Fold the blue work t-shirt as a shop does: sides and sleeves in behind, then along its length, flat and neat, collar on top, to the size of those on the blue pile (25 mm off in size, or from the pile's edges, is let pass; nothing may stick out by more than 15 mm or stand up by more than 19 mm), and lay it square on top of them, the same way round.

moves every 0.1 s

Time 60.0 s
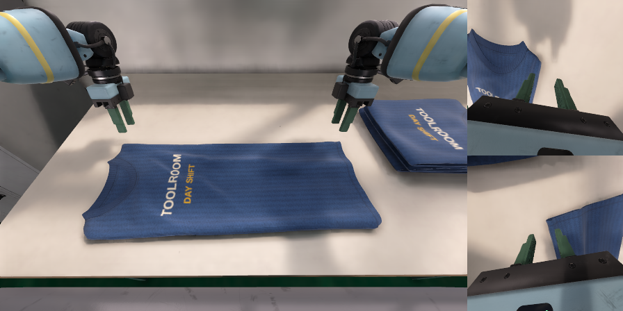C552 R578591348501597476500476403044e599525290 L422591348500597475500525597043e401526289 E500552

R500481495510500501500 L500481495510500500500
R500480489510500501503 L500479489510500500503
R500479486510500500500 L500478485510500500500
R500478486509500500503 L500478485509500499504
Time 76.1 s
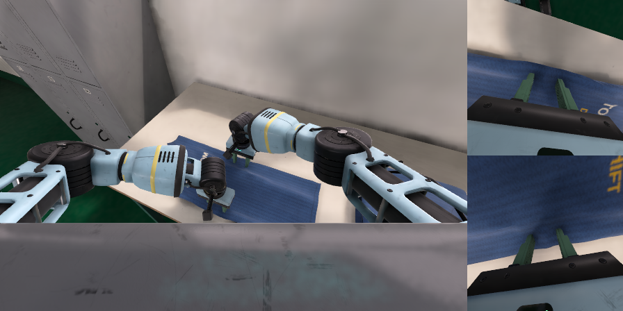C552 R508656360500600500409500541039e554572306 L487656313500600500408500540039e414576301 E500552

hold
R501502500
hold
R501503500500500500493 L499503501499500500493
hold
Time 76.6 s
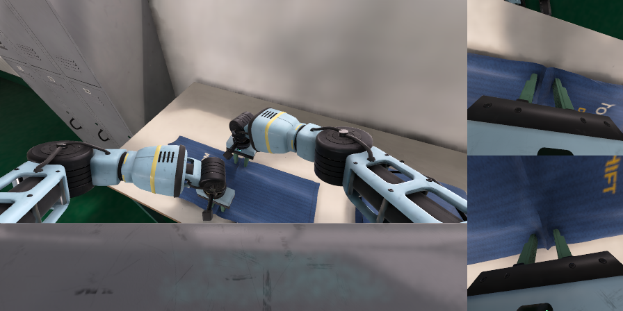C552 R508656360500600500409500541032e555572306 L487656313500600500408500540032e414576301 E500552

hold
hold
R500503500499500499494 L499503500500500500494
hold
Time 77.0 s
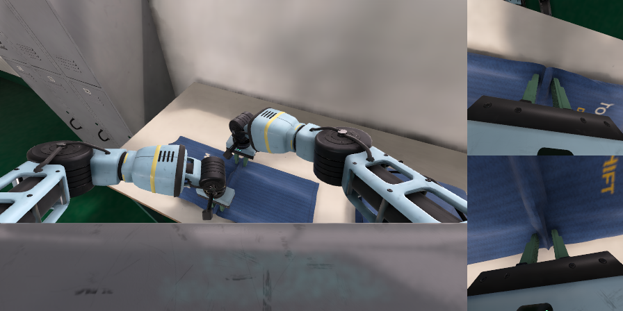C552 R508656360501600500409501541027e554572306 L487656313500600500409500540026e414576301 E500552

R500504499
L499504500
R500503499500500500493 L499504500500500501493
hold
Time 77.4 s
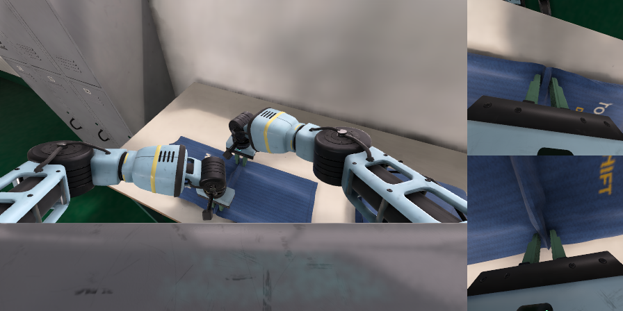C552 R508656360501600500409500541020e554572306 L487656313500600500409500541020e414576301 E500552

R501504500
L499503500
R500504500500500500493 L499503500500500500494
R500503500
hold
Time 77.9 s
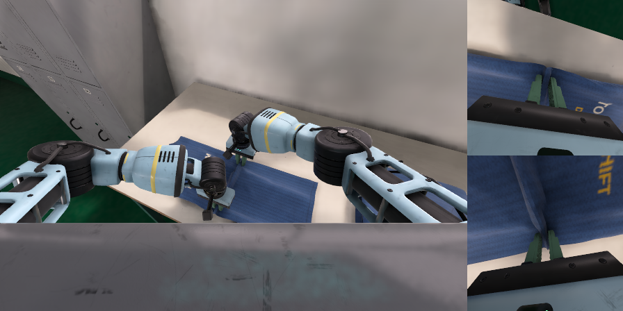C552 R508656360500600500409500541014e554572306 L487656313500600500409500541015e414576301 E500552

L499504501
R501504499499500500493 L499504501500500500492
R501503499499500500493 L499503500500500500492
hold
R500504500 L499504500
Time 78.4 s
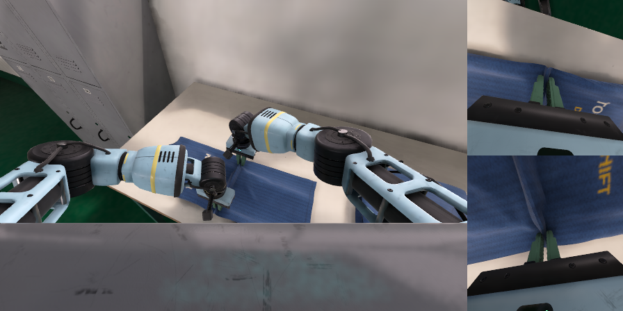C552 R508656360500600500409500541008e554572306 L487656313500600500409500541008e414576301 E500552

hold
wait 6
L499503500
hold
R501503499 L499504500
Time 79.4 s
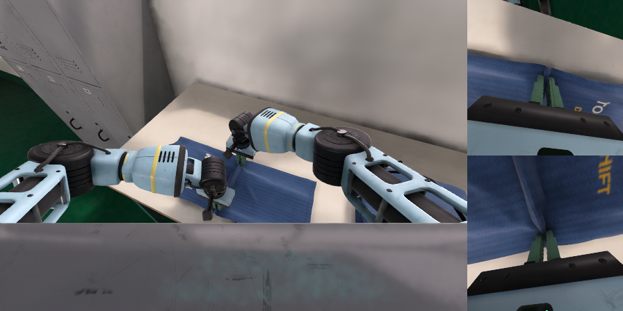C552 R508656360500600500409500541008e554572306 L487656313500600500409500541008e414576301 E500552

hold
hold
R500504500500500500500
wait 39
R500499500 L499499500
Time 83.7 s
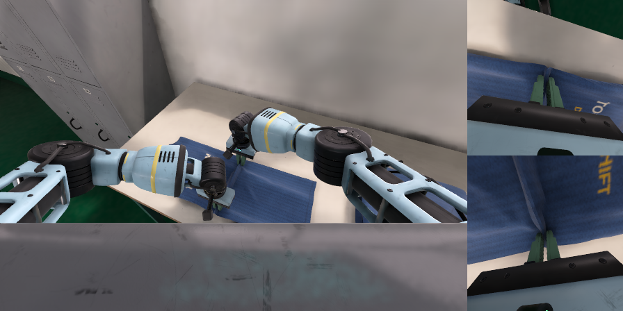C552 R508656360500600500409500541008e554572306 L487656313500600500409500541008e414576301 E500552

R501495500 L499495500499499500500
R501492500 L499491501
R500490500 L500490500
R499489500 L500490499
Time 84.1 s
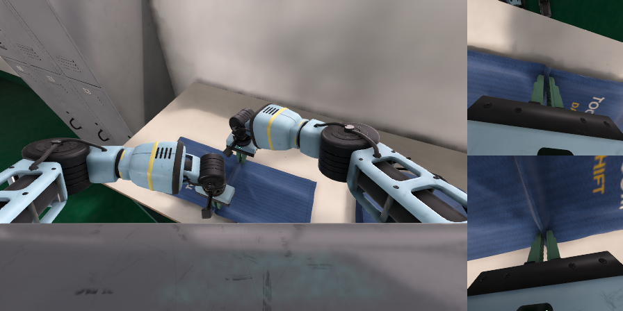C552 R508652360500600500409500541008e557569307 L487652312500600500408500540008e413574301 E500552

R500489499 L500489499
R500485499 L500484500
R500480500 L500479500
R500476500 L500477499
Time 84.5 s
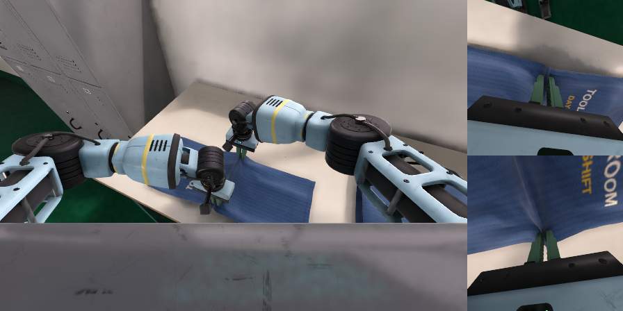C552 R508644360500600500409500541008e560565308 L487644312500600500408500540008e412571302 E500552

R500477499 L500477499
R500477500 L500476500
R500476500 L500476500
R500476500 L500476499
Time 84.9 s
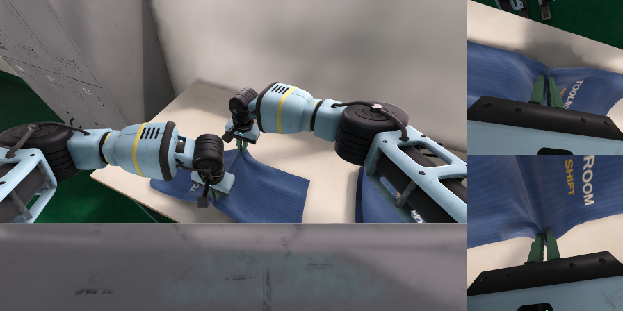C552 R508633360500600500409500541008e563560310 L487633312500600500408500540008e411566304 E500552

R500476499 L500476499
R500477499 L500477500
R500476500 L500477500
R500477500 L500476500
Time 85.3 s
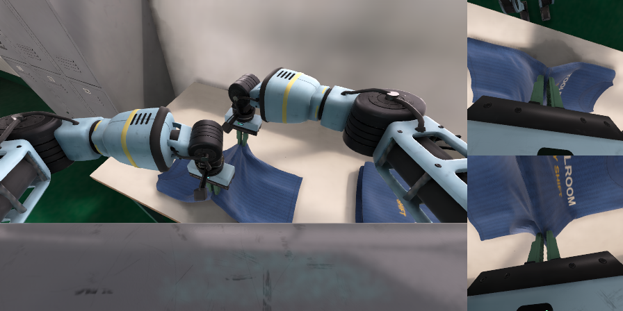C552 R508624360500600500409500541008e566554311 L487624312500600500408500540008e410561305 E500552

R500476500 L500476500e499484503
R500476499 L500476500
R500476500 L500476500
R500477500 L500476499
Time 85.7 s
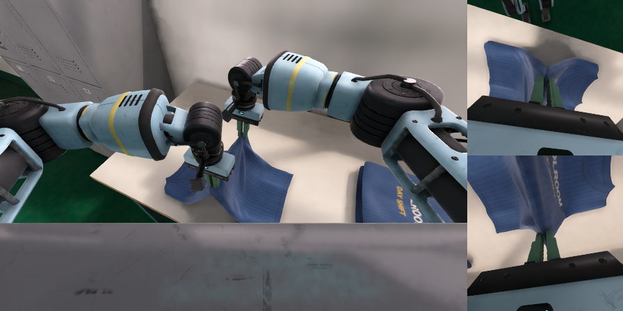C552 R508614360500600500409500541008e567548311 L487614312500600500408500540008e410555306 E500552

R500476500 L500476500
R500476500 L500476500
R500476500 L500476500500501500500
R500476500 L500476500
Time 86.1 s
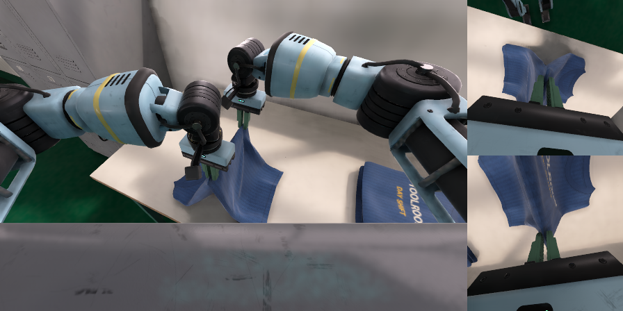C552 R508602360500600500409500541008e568543311 L487602312500600500408500540008e409549306 E500552

R500476500 L500476500
R500476500 L500476500
R500475500 L500476499
R500476500 L500476499
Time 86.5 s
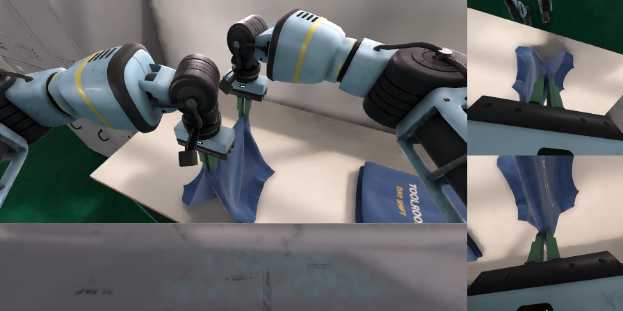C552 R508591360500600500409500541008e568537311 L487591312500600500408500540008e410544307 E500552

R500476500 L500476500
R500476500 L500476500
R500475500 L500476500
R500476499 L500475500
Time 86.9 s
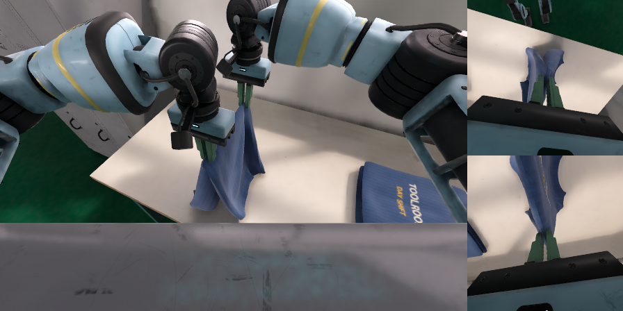C552 R508580360500600500409500541008e567532311 L487580312500600500408500540008e410538307 E500552

R500476500 L500475500
R500476500 L500476500e502483499
R500476500 L500476500e501477497
R500476499 L500476500e500473496
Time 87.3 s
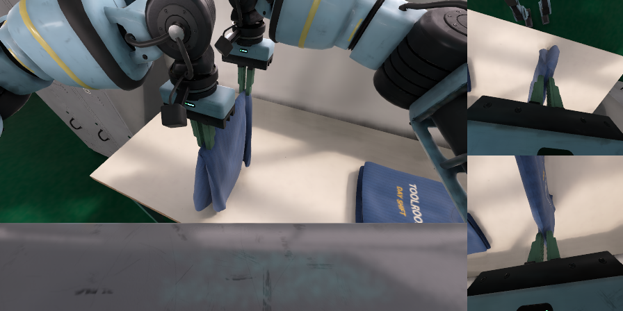C552 R508570360500600500409500541008e566527310 L487570312500600500408500540008e411530306 E500552

R500476500 L501476500e501478496
R500482500 L500481499
R500485500 L500485500
R500490500 L500489500e500491498
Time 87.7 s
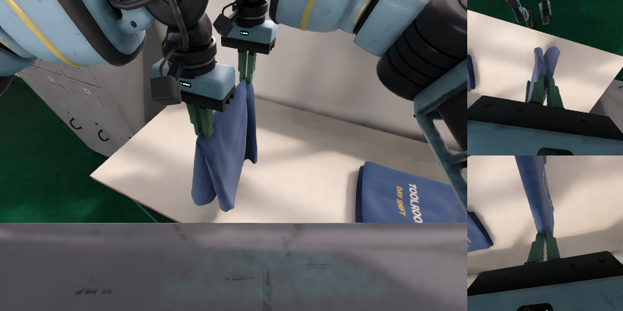C552 R508562360500600500409501541008e564523309 L487562312500600499408500540008e411524305 E500552

R500489500 L500489500e500487497
R500487500 L500489500e500486496
R500489500500500501500 L500489500e500487496
R500494500 Le500491497
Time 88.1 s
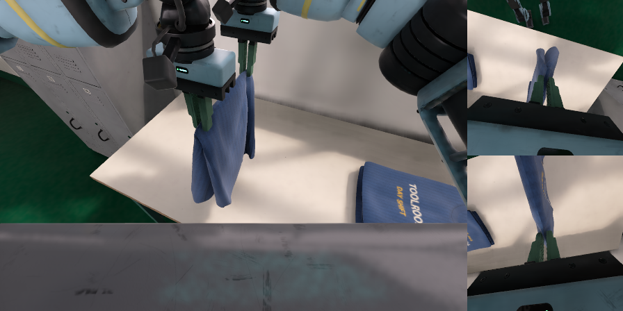C552 R508558360500600500409500541008e563520308 L487557312500600500408500540008e411518303 E500552

R500499500 L500498500
hold
R500499500
hold
